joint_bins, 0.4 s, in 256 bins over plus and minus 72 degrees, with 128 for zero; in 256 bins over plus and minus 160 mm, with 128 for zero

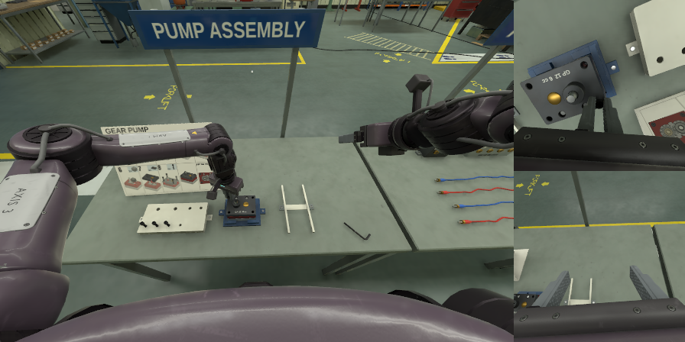R joints 122 87 -95 136 -75 -12 -46, 477 -298 366, 70 6 -71, 8 -100 0, 92. L joints 88 25 -106 91 -73 -2 130, 476 90 84, 0 1 -100, 45 89 0, 11. Torso joints 848. Base. Camera 131 -4 673, 62 -2 -78, -4 -100 0

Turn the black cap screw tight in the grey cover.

124 129 130 128 129 127 127 213 136 125 115 129 138 134 47 0 132 128 128 128
